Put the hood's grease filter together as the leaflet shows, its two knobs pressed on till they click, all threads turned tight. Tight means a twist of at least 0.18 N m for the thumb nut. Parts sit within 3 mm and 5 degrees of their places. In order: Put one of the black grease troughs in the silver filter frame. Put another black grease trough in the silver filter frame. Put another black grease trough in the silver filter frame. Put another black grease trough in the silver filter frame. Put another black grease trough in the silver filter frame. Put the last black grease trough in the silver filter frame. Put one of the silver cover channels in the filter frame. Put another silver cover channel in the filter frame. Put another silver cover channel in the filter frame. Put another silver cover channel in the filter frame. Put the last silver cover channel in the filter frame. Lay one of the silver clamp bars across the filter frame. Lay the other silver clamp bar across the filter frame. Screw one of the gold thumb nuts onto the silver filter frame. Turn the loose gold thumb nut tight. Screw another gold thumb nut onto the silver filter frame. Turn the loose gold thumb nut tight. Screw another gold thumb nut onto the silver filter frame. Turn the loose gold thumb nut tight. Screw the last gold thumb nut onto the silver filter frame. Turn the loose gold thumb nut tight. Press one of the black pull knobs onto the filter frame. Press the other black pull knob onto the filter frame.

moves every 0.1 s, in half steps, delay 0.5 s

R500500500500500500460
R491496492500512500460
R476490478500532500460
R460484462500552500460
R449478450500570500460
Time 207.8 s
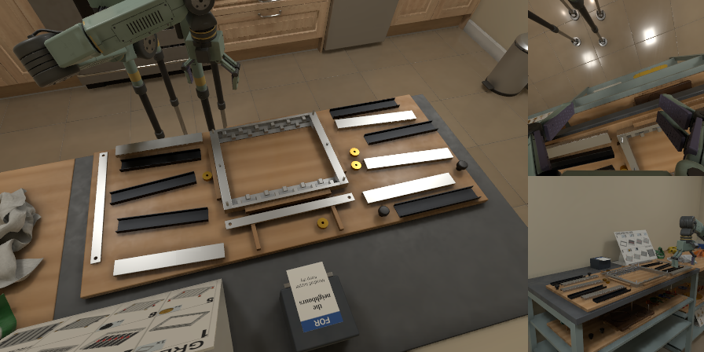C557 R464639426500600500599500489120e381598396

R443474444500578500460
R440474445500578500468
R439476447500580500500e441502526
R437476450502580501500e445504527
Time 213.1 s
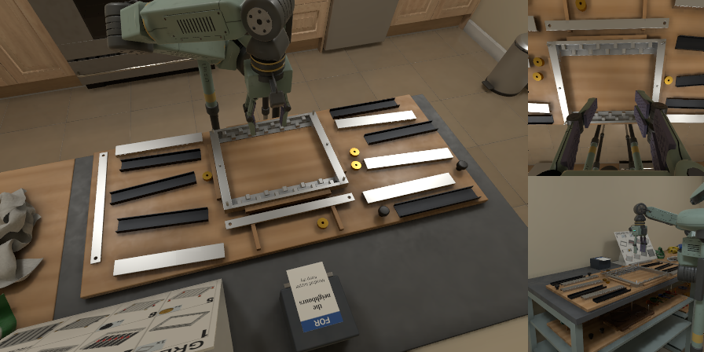C557 R507620371499600500403499477060e430589409

hold
hold
hold
E493501
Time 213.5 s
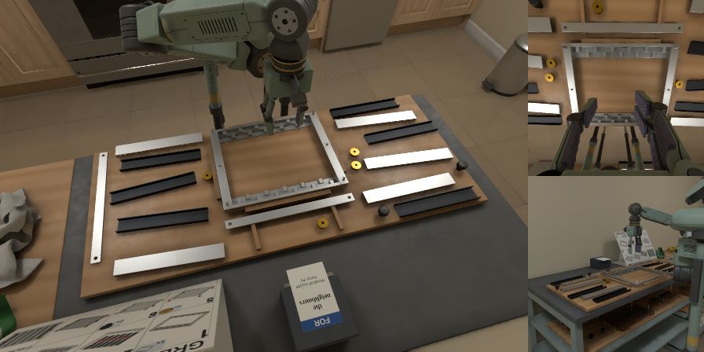C557 R513620371499600500403499476060e436589408

E471506
E438513
E406520
E385524
E382524
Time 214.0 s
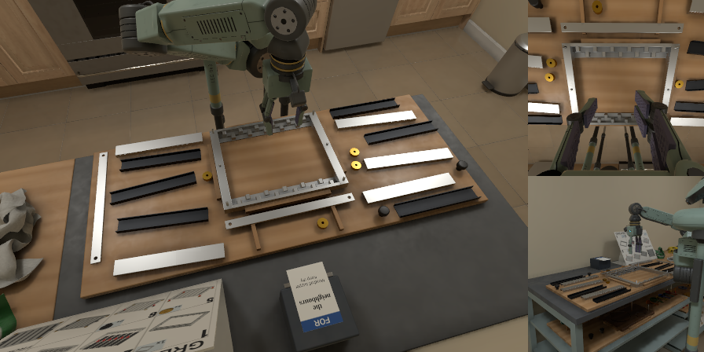C557 R512620371500600500403500476060e435589408

E399521
E431514
hold
hold
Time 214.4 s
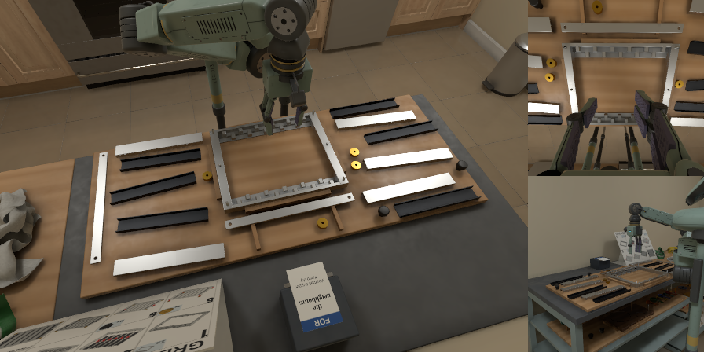C557 R512620371500600500403500476060e435589408

hold
hold
hold
hold
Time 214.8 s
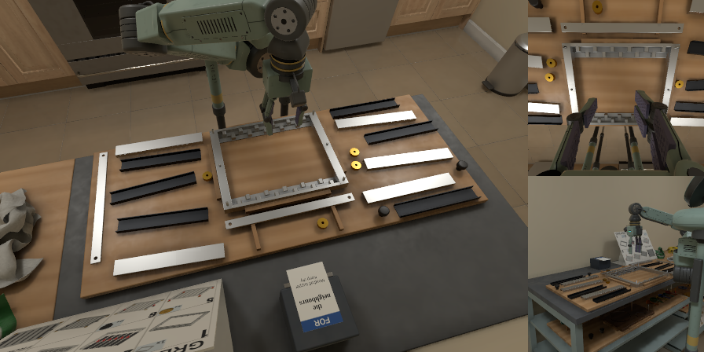C557 R512620371500600500403500476060e435589408

R521504515500488500460
R545510530500472500460
R568514545500460500460
R579516552500452500460
R588518558500448500464
R588518558500448500500e563504446
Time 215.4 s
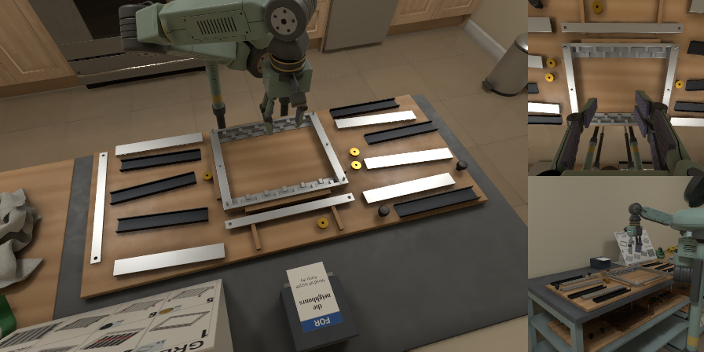C557 R512620371500600500403500475060e436589407

R587518560500446498500e577526427
R588518558502448498500e585528428
R588520558502448498500
R589518560500448498500
